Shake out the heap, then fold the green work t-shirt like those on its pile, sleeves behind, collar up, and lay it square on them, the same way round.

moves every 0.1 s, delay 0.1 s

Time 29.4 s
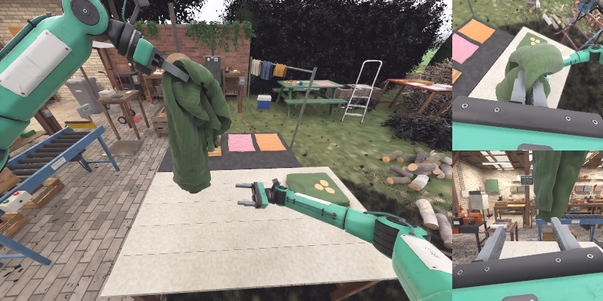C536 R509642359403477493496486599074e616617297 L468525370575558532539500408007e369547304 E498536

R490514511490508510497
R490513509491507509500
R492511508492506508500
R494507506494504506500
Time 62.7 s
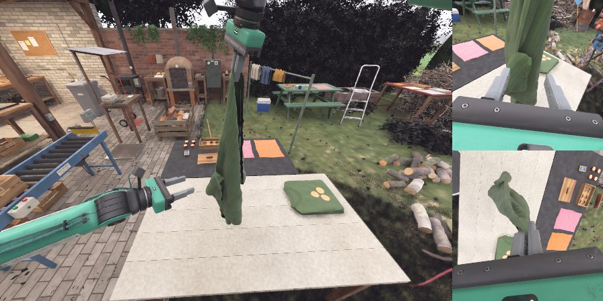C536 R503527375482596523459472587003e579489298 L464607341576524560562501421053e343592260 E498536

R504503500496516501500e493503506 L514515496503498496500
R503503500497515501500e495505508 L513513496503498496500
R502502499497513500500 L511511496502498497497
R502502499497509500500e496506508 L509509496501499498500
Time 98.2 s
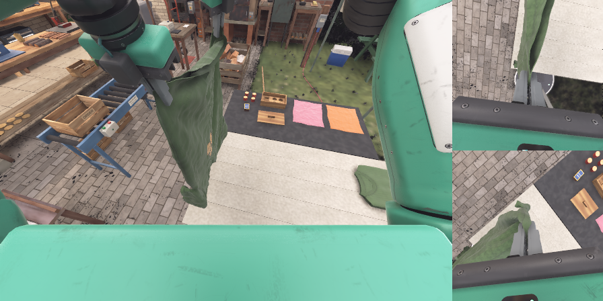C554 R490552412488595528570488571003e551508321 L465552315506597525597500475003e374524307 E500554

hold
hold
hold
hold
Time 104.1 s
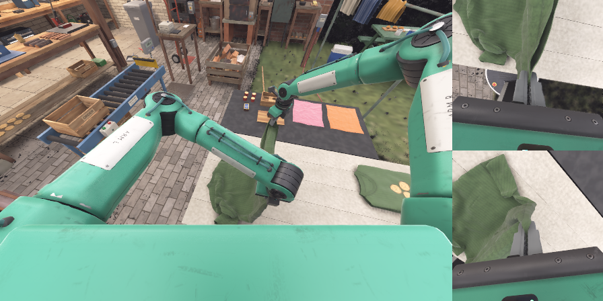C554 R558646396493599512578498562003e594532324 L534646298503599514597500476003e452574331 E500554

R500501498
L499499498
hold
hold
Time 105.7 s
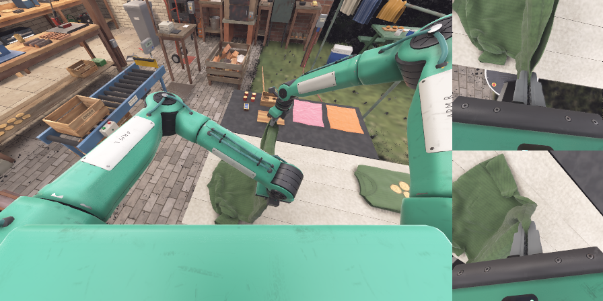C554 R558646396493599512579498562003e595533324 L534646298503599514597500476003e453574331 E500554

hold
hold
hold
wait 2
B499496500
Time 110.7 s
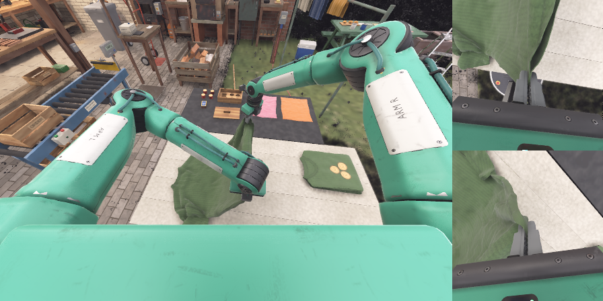C554 R524646402492599511571498570003e571538332 L511646302501599514599500487003e430573333 E500554

R458498502500496500500 L472499502500496500500e472494498 B498485480
R460499501500496500500 L473499501500496500500 B499485481
R461499501501496500500 L473500500500496500500 B499485482
R463499501501497500500 L476500500500496501500 B499486483
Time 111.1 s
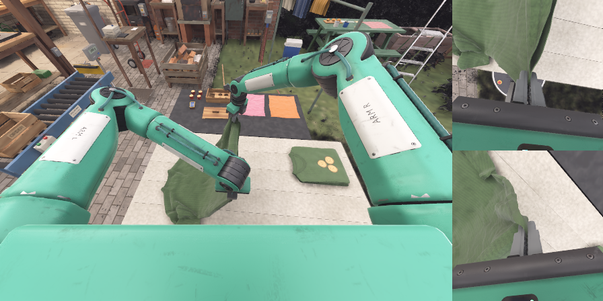C554 R506646404491599510567499574003e559543334 L499646303501599514600500493003e418571332 E500554

R467499500500497500500 L479499501500497501500 B499487484
R471498499500497500500e474513499 L480499499500497500500 B499489486
R474498498500497500500 L482500499500497500500 B499490487
R477498498 L484500498500498500500 B499491489
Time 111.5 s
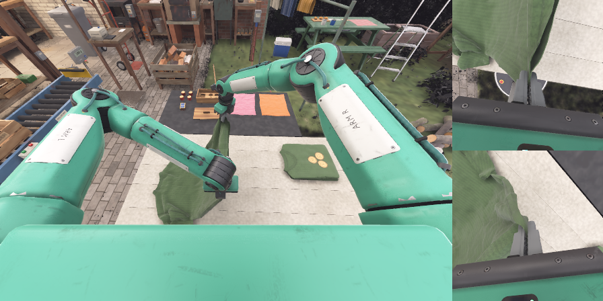C554 R492646404491599510563498578003e548547333 L490646303500599514600500498003e408570330 E500554

R483499498501499501500 L488499499 B499493492
R489499498 L493499499501499500500 B499495494
R493499499500499500500 L496499499 B500497496
L498499499500499500500
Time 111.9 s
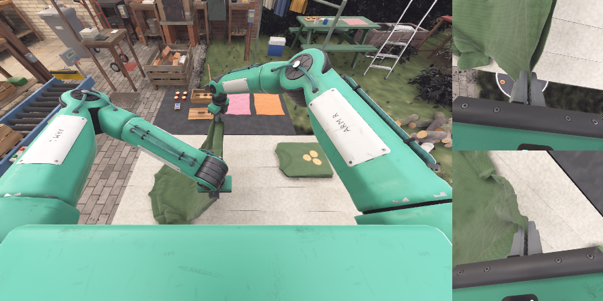C554 R485646404490599510562498579003e543550333 L486646303500599515600500500003e403570329 E500554

hold
R499498499
hold
hold
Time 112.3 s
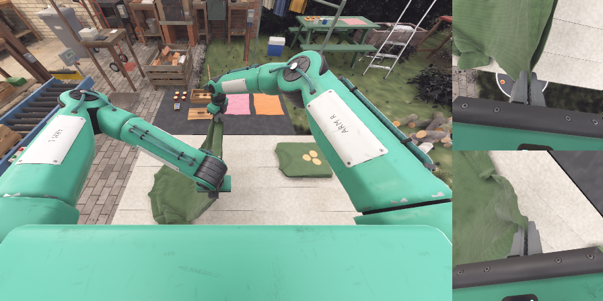C554 R485646404490599510561498579003e543551333 L485646303500599514600500500003e404570329 E500554

hold
hold
hold
hold
hold
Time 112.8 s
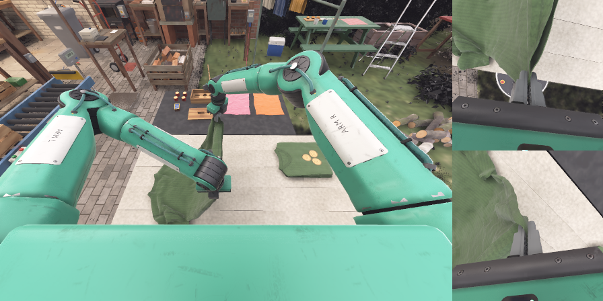C554 R485646404490599510561498579003e543551333 L485646303500599514600500500003e403570329 E500554

R501498498
hold
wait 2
Re499507500 Le498501500
hold
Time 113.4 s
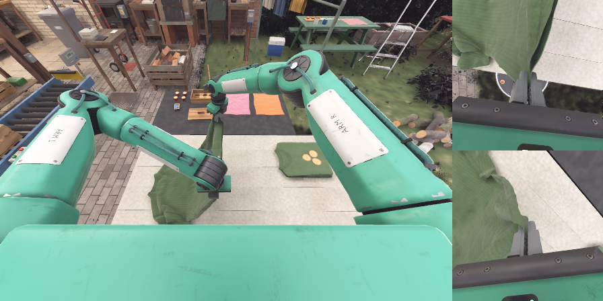C554 R485646404490599510561498579003e543550333 L485646303500599514600500500003e403570329 E500554

R501498498e499507500 L501498499e497502500
Re499507500 Le497502500
Re499509500 Le497503500
Re500509500 Le497503500
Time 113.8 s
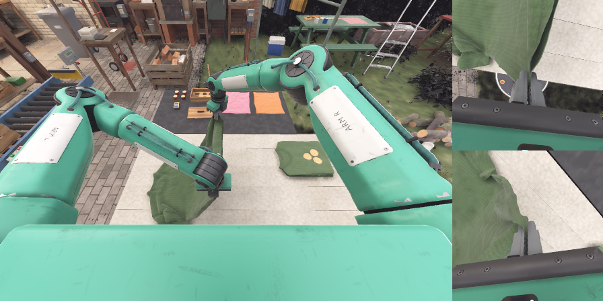C554 R485642404490599510561498579003e543548333 L485642303500599514600500500003e403568329 E500554

Re500510499 Le497504500
Re500510499 Le497504500
Re500511499 Le497505500
R501497499e500510499 L500498499e497505499
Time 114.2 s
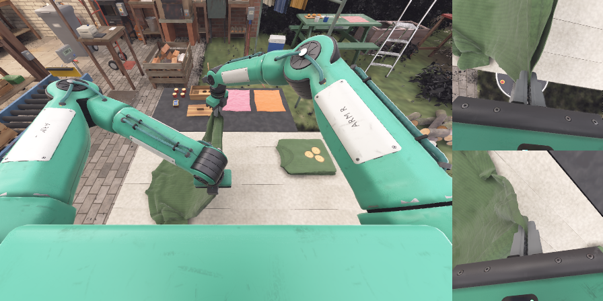C554 R485636404490599510561498579003e544543332 L485636303500599514600500500003e403563329 E500554

Re500511499 Le496505499
Re500512499 Le497506499
Re500513499 Le497507499
Re500514499 Le497507499
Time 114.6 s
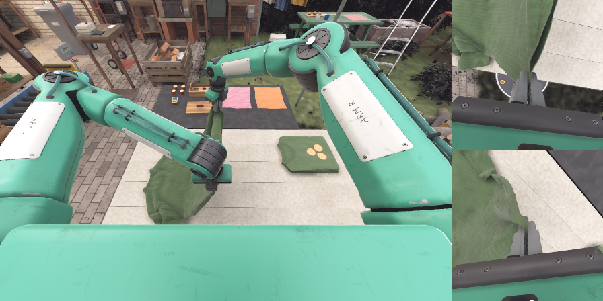C554 R485628404490599510561498579003e545537332 L485628304500599515600500500003e402557329 E500554

Re500514499 Le497507499
Re500514499 Le497507498
Re499513499 Le497507498
Re499514499 Le497507498
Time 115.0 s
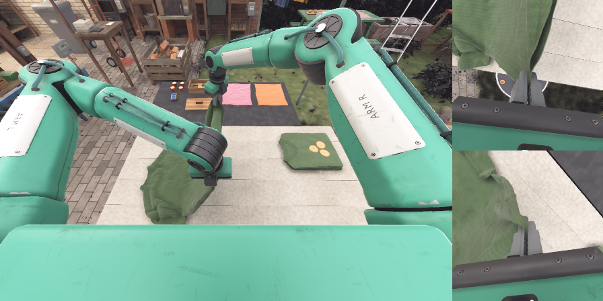C554 R485619404490599510561498579003e546533331 L485619304500599515600500500003e401551329 E500554

Re499515499 Le497507498
Re499515498 Le496507497
R502499499e499515498 Le496508497
Re499516498 Le496509497
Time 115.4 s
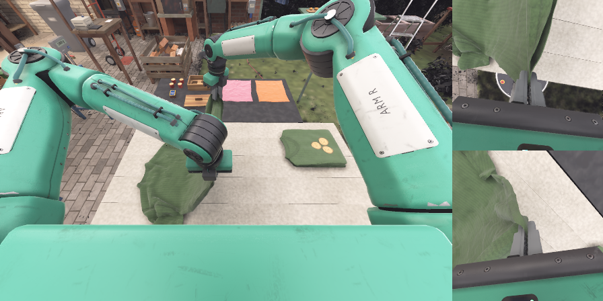C554 R485610404490599510561498579003e547528330 L485610304500599515600500500003e401545328 E500554

Re498516498 L501498499e496509497
Re498517498 Le496509496
Re498517498 Le496510496
Re497517498 Le496510496
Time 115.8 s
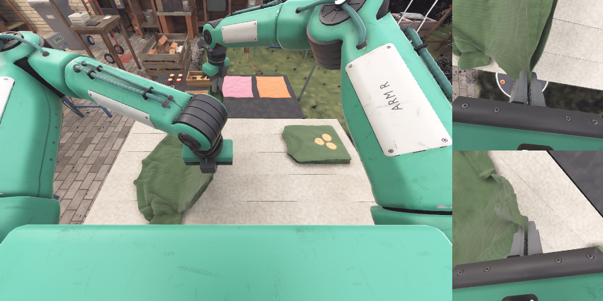C554 R485600404490599510561498579003e547523328 L485600304500599515600500500003e400539327 E500554

Re497518498 Le496510496
Re497518498 Le496511496
Re497518498 Le497511496
Re496518498 Le497511496
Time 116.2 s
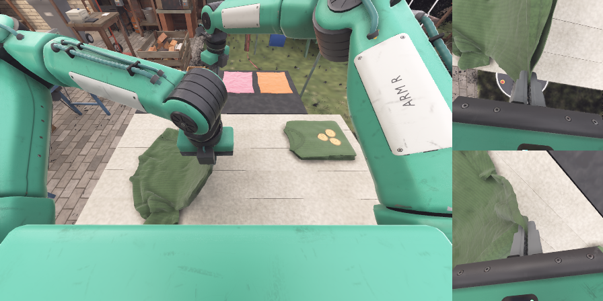C554 R485590404490599510561499579003e547519326 L485590304500599515600500500003e399533325 E500554

Re496518498 L500500499e497511496
R501500498e496517499 Le497510496
Re496515500 Le498509497
Re495514500 Le498508498
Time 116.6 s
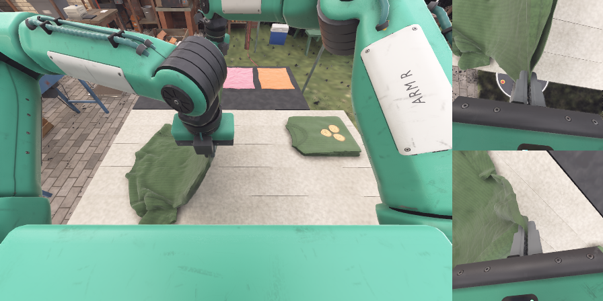C554 R485582404490599510561499579003e547516325 L485582304500599515600500500003e398528324 E500554

Re495514500 Le498508498
Re495513500 Le498508498
hold
Re496511501 Le499506499
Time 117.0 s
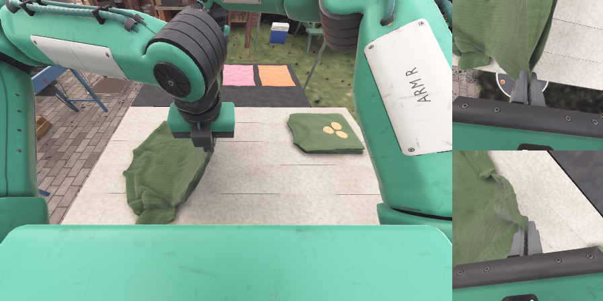C554 R485576404490599510561499579003e546514324 L485576304500599515600500501003e398525322 E500554

hold
Re496510501 L501501498e499506499
R500499499
hold
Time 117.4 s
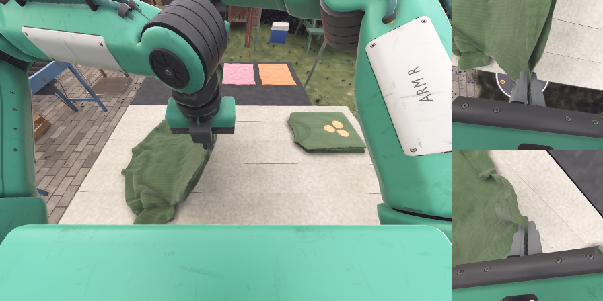C554 R485574405490599510561499579003e546514324 L485574304500599515600500501003e398523322 E500554

hold
hold
hold
hold
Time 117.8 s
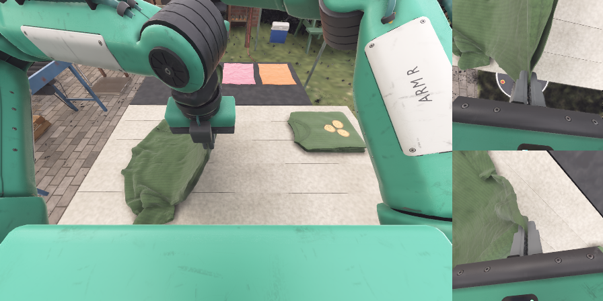C554 R485574405490599510561499579003e545514324 L485574304500599515600500501003e398524322 E500554

hold
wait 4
R506504498e506508505 L505504499
R511510498e514511507 L510510498500500501500
R517516498499500501500 L517517498
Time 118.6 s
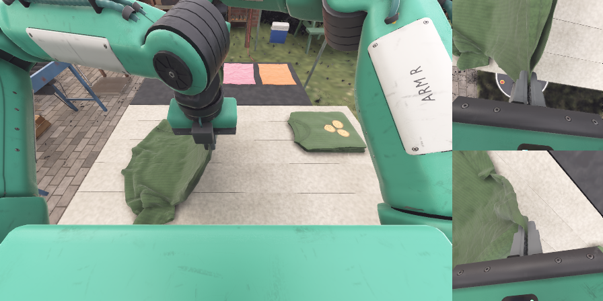C554 R486575404490599510561498579003e547515324 L487575304500599515600500501003e399524322 E500554

R521521498499500502500 L521521498500500501500
R523523498 L521523497500500502500
R523523498500500501500 L521523497
R522522498499500501500 L521523497500499501500
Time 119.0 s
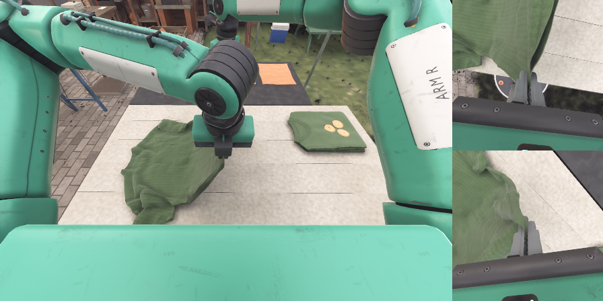C554 R494585404488599509561500579003e557517326 L494585303497599515600503500003e409527326 E500554

R521522498499500502500 L521523497500499501500
R521522498e517509503 L521522497500500501500
R521523498500500501500e515509502 L520523497500500501500
R521523498499500501500e516513503 L520523497500500501500
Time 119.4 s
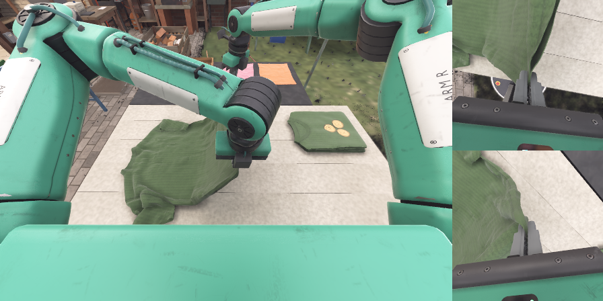C554 R504595404486599508561502579003e566520327 L504595303495599514600505501003e421531330 E500554

R521523498499499501500e516513503 L520523497500500501500
R520523498 L520523498500499502500
R519523498500500502500 L519524497
R519524498499500502500 L518525496500500502500
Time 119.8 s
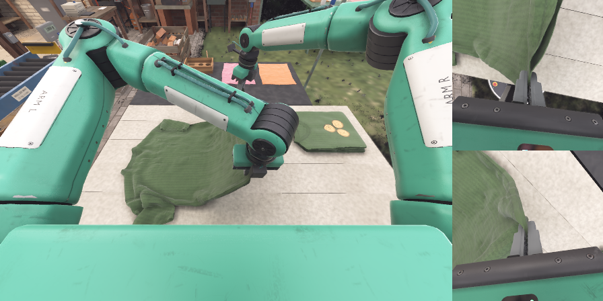C554 R513606403484599507560504580003e573524328 L512606302492599514600508502003e433537333 E500554

R518524498499500502500 L517525497500500502500
R516525498499500502500 L517525497500500502500
R516525497499500502500e511517502 L516525497500500502500
R516525497499500502500e510517502 L516525497500500502500
